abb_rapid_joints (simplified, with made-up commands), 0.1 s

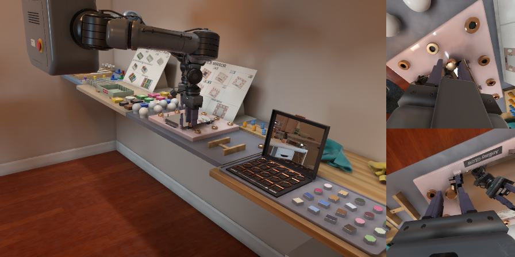R joints 84 31 -102 93 -76 -6 161, 488 -164 64, 0 0 -100, 16 99 0, 38. L joints 94 -8 -133 49 -57 30 -154, 604 20 66, 0 0 -100, 78 -62 0, 38. Torso joints 497. Base. Camera -419 -1295 543, 59 73 -33, 79 -62 5
T_ROB_R: MoveAbsJ [84.4,31.4,-101.7,93.1,-75.8,-5.5,160.6], v10, fine, tool0;
T_ROB_R: g_MoveTo 37.9;
T_ROB_L: MoveAbsJ [93.7,-8.5,-132.8,48.6,-57.0,29.9,-153.6], v10, fine, tool0;
T_ROB_L: g_MoveTo 38.4;
Set_torso [497.4];
Set_base [0.0,0.0,0.0];

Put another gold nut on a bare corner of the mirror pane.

T_ROB_R: MoveAbsJ [90.7,33.6,-105.8,96.9,-74.7,-1.5,158.4], v300, fine, tool0;
T_ROB_L: MoveAbsJ [97.8,-2.8,-128.8,57.7,-59.2,26.5,-149.7], v400, fine, tool0;
